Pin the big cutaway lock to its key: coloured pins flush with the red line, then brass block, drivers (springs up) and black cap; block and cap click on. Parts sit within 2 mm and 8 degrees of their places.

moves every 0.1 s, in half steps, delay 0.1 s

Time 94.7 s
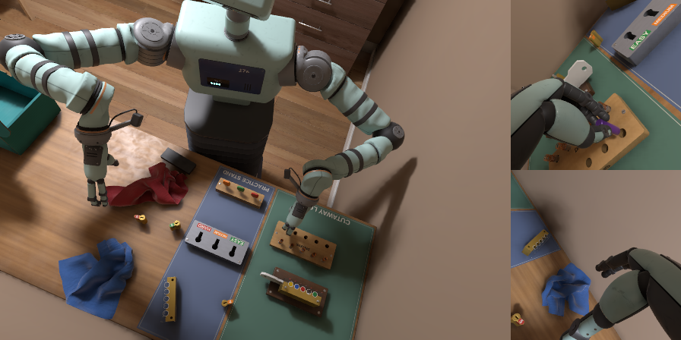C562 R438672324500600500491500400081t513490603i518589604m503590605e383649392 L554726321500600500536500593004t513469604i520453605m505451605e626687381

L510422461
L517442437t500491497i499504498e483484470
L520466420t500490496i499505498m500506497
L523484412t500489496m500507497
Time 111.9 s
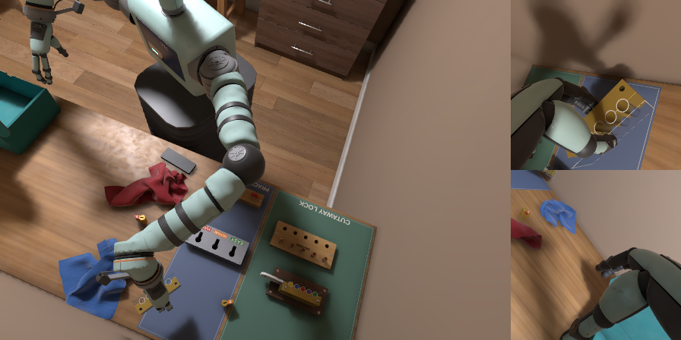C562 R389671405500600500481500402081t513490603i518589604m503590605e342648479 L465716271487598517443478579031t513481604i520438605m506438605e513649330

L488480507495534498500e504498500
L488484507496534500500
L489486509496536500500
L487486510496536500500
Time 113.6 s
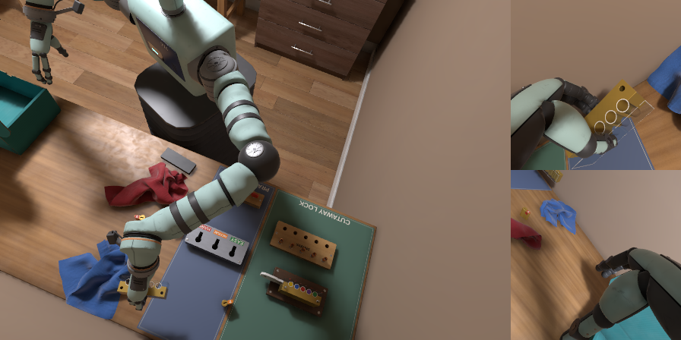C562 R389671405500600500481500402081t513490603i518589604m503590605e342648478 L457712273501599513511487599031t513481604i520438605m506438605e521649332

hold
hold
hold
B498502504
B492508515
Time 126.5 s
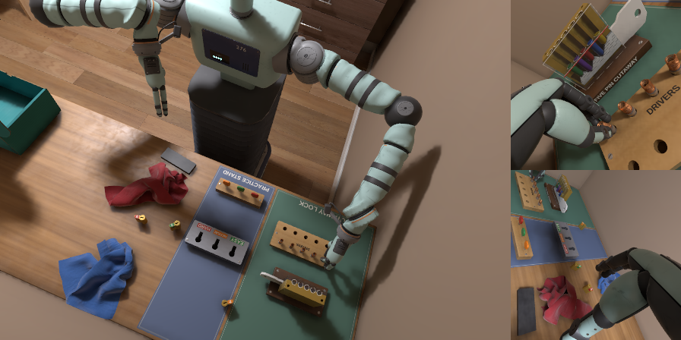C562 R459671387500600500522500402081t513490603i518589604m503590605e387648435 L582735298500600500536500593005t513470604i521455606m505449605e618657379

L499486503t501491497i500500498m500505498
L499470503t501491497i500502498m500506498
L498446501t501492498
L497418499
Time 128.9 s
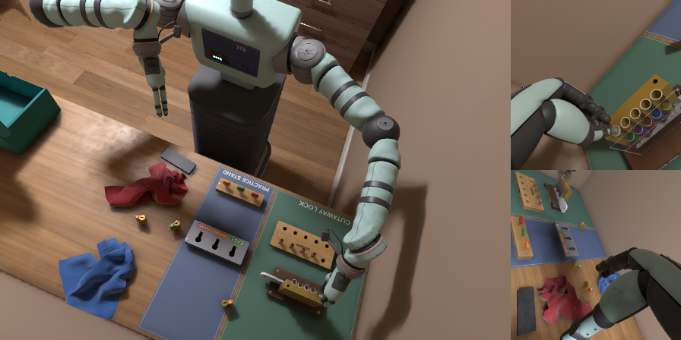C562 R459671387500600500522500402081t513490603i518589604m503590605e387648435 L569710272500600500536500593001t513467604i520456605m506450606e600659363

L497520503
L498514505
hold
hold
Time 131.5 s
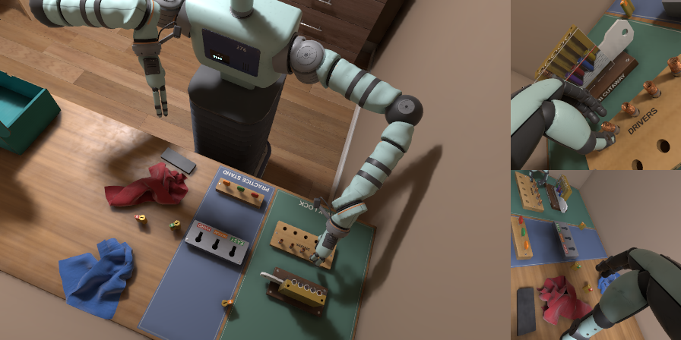C562 R459671386500600500522500402081t513490603i518589604m503590605e387648435 L574734302500600500536500593021t513477605i520444605m506444605e618655379

hold
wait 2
Lt500497500i500503500m500503500
Lt500495500i500505500m500505500
Lt500495500i500505500m500505500
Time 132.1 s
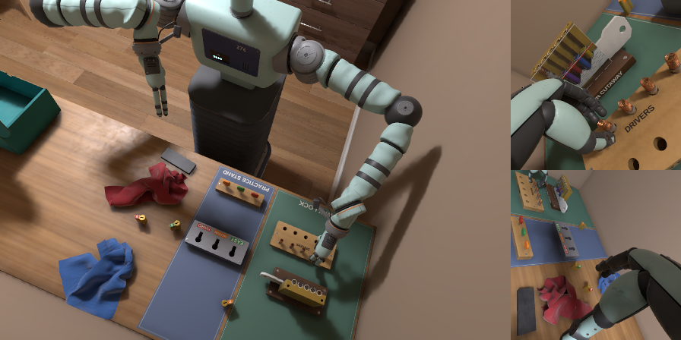C562 R459671386500600500522500402081t513490603i518589604m503590605e387648435 L575735302500600500536500593018t513476605i520446605m506445605e618656378

Lt500495500i500505500m500505500
Lt500495500i500505500m500505500
Lt500495500i500505500m500505500
Li500506500m500506500
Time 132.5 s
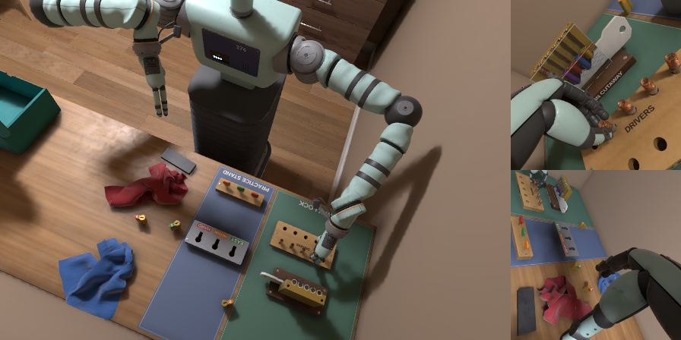C562 R459671387500600500522500402081t513490603i518589604m503590605e387648435 L575735302500600500536500593008t513471605i520451605m506451606e618656379

Lt500496499i499502499m500502499
Lt501492497i499503498m499503497
Lt501487495i498504497m499505496
L499494503t501487495
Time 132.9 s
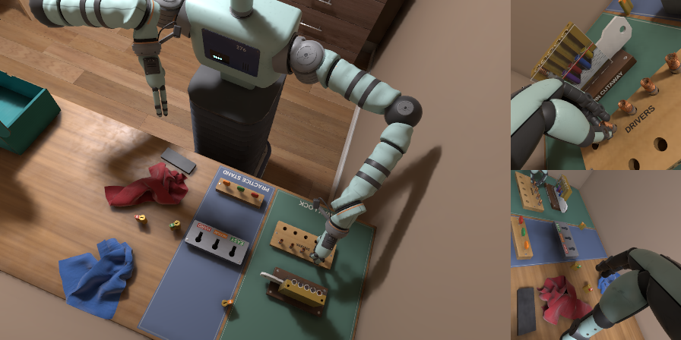C562 R459671386500600500522500402081t513490603i518589604m503590605e387648435 L575735302500600500536500593005t513470605i520453605m505452605e618656379

L499480503i498506498m500507497
L499460503
L496432500i499507498
L495408493
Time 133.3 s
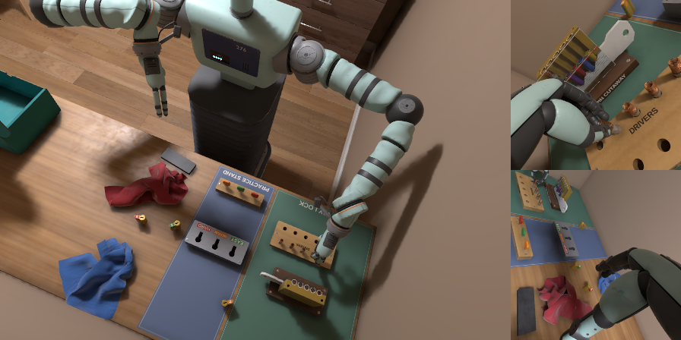C562 R459671386500600500522500402081t513490603i518589604m503590605e387648435 L574729301500600500536500593004t513468604i520452605m505452605e619653381

L491400478
L485404461
L478424438
L472444418
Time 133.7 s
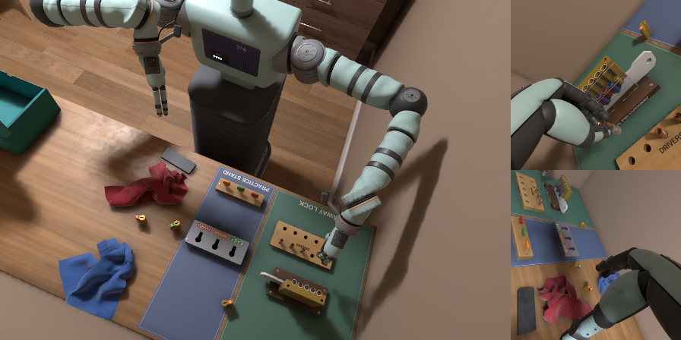C562 R459671387500600500522500402081t513490603i518589604m503590605e387648435 L572709294500600500536500593003t513468604i520453605m506452605e615651377

L470468413
L472488418
L481506445
L492518475
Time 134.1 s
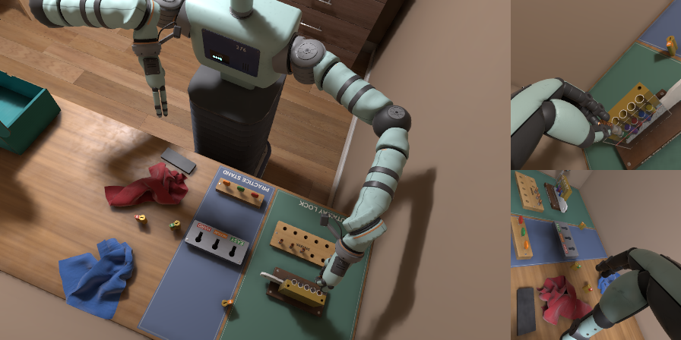C562 R459671386500600500522500402081t513490603i518589604m503590605e387648435 L566704276500600501537499593003t513468604i520453605m506452605e602656365

L497512493
hold
hold
hold
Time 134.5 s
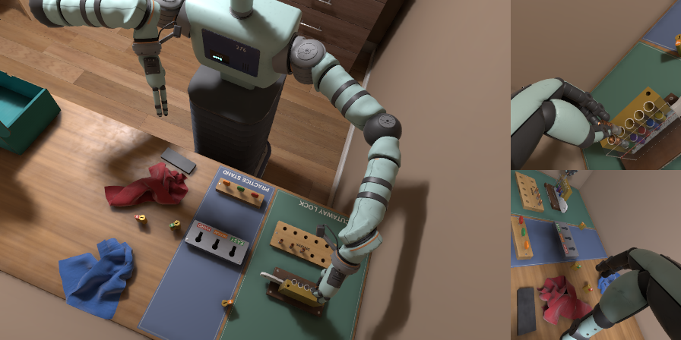C562 R459671387500600500522500402081t513490603i518589604m503590605e387648435 L566707274500600500536500593003t513468604i520453605m506452605e601657364

L499498503
hold
hold
hold
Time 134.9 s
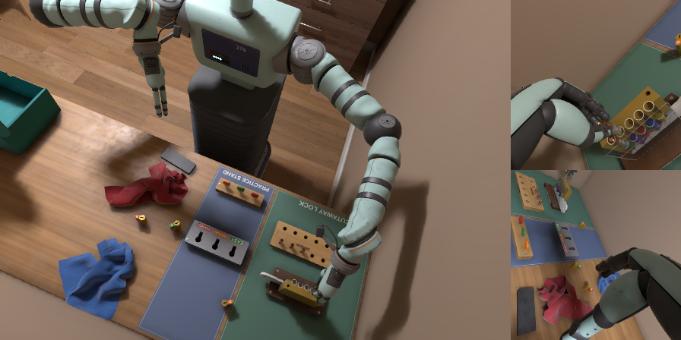C562 R459671386500600500522500402081t513490603i518589604m503590605e387648435 L566707274500600500536500593003t513468604i520453605m506452605e601657364

L499498503
hold
L499496503
hold
L499498503
L499504503t500490497
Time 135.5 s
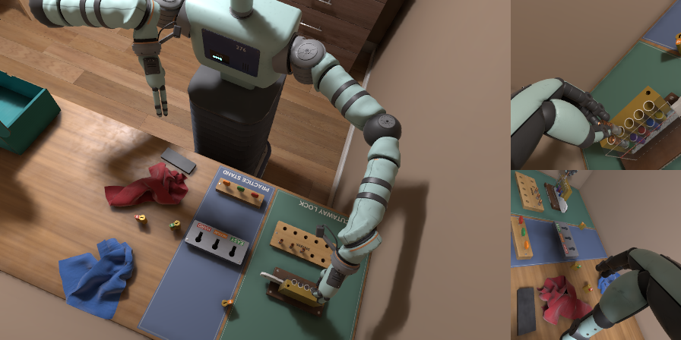C562 R459671387500600500522500402081t513490603i518589604m503590605e387648435 L566707274500600500536500593003t513468604i520453605m506452605e601657364

L499512503
L499518503e495506498
L500522504e494506496
L499522503e495512498
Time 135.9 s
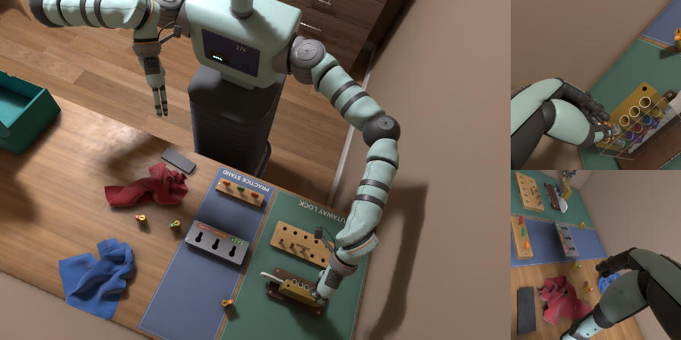C562 R459671386500600500522500402081t513490603i518589604m503590605e387648435 L566712274500600500536500593004t513469604i520453605m506452605e601658363

L499516503e495512498
L500508504e493504494
Le494500496
hold
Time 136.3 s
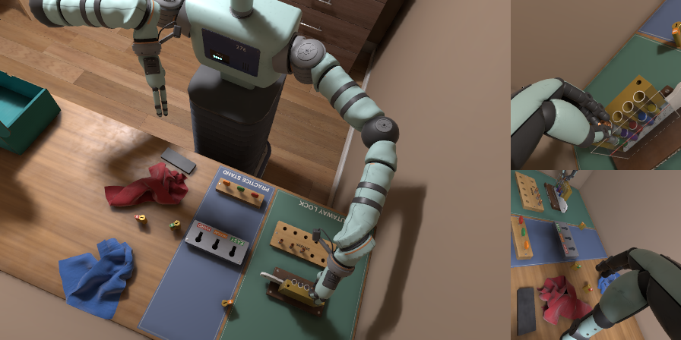C562 R459671386500600500522500402081t513490603i518589604m503590605e387648435 L566715274500600500536500593004t513469604i520453605m506452605e600659363

hold
L499494503t500494498i499503499m500503499
Lt500501500i500501500m500501500
L499492503i500499500m500499500
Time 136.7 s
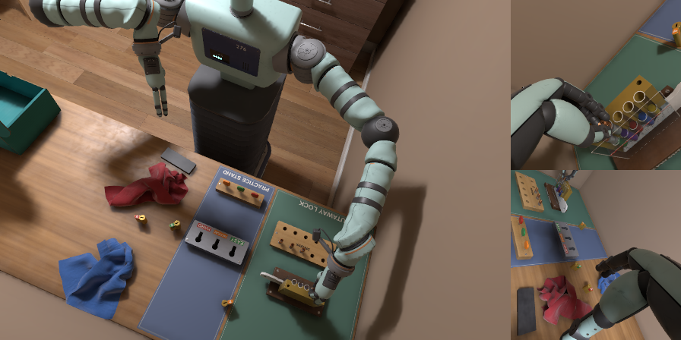C562 R459671386500600500522500402081t513490603i518589604m503590605e387648435 L566715274500600500536500593004t513469604i520453605m506452605e600659363

L500490504t500501500i500498500m500498500
L499478507t500502500i500497500m500497500
L499468513t500503500i500497500m500497500
L501480548t500507500i500493500m500493500
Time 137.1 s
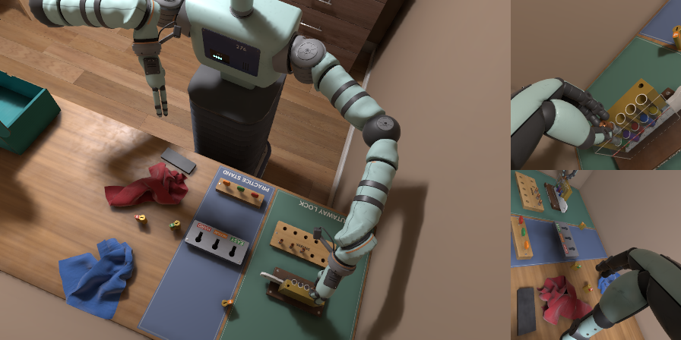C562 R459671386500600500522500402081t513490603i518589604m503590605e387648435 L566712274500600500536500593009t513472605i521450606m506449606e601658364

L499500585t500505500
L501514604m500496500
L501528606
L501552591
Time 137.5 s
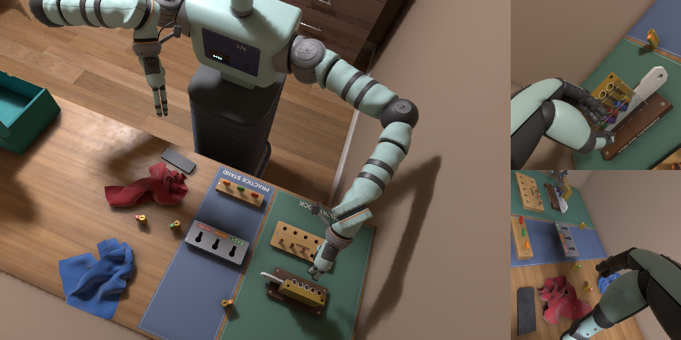C562 R459671387500600500522500402081t513490603i518589604m503590605e387648435 L566713292501600499536501593021t513477605i521444606m506444606e612653373

L499572570
L498578542
L500570520
L499550509
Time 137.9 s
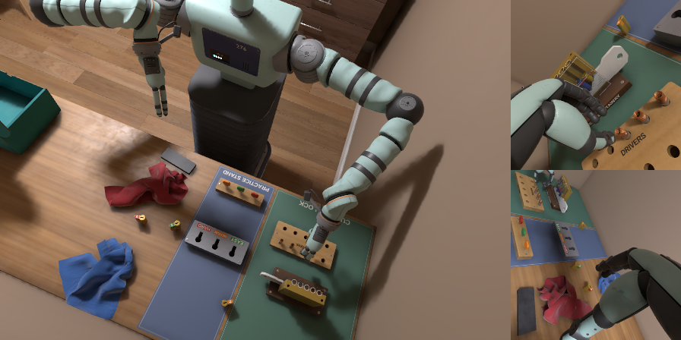C562 R459671387500600500522500402081t513490603i518589604m503590605e387648435 L566729304500600500536500593021t513477605i521444606m506443606e617654379

L500528504
L500512504
hold
hold
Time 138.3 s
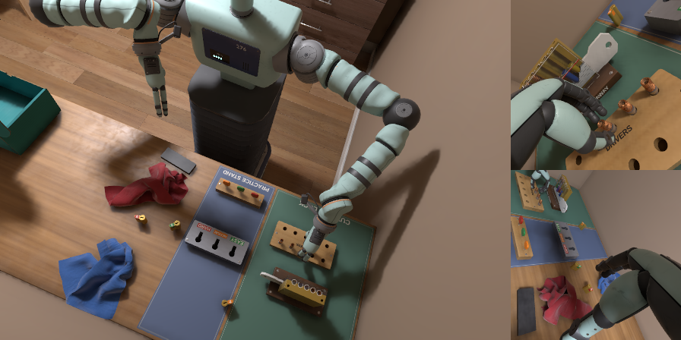C562 R459671387500600500522500402081t513490603i518589604m503590605e387648435 L566735305500600500536500593021t513477605i521444606m506443606e617657377

hold
hold
hold
L498494501
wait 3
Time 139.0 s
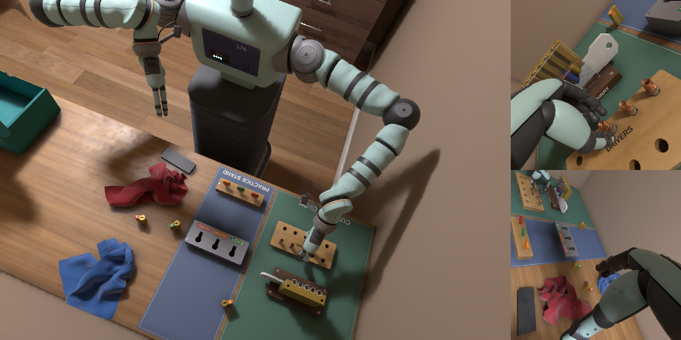C562 R459671387500600500522500402081t513490603i518589604m503590605e387648435 L566735305500600500536500593021t513477605i521444606m506443606e617657377

Lt500494500i499506500m500506500
hold
Lt500494500i500506500m500506500
Lt500495500i500506500m500506500
Lt500495500i500506500m500506500
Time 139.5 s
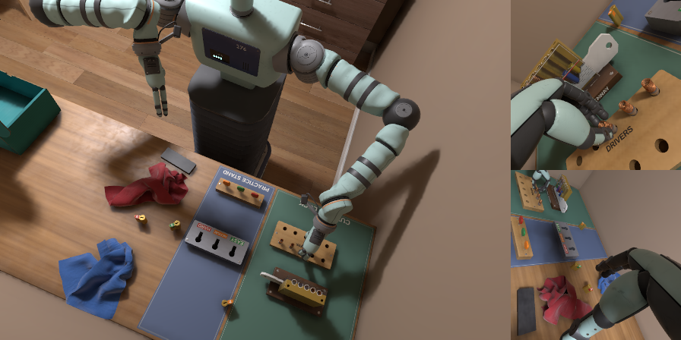C562 R459671387500600500522500402081t513490603i518589604m503590605e387648435 L566735305500600500536500593008t513471605i520451606m506450606e617657377

Lt500498500i500507500
Lt500496499i500502499m499503499
Lt501491497i499503498m499504497
Lt501486495i498505497m499506496
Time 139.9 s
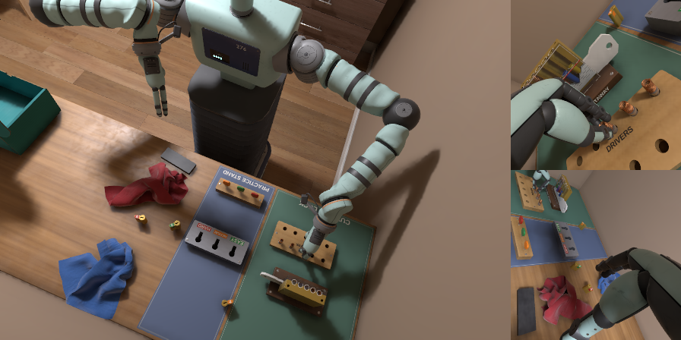C562 R459671387500600500522500402081t513490603i518589604m503590605e387648435 L566735305500600500536500593005t513471605i521454607m506452607e617657377

Li499503498
L499488503t501490496i499501498m500505498
L499472503t501491497
L500444500
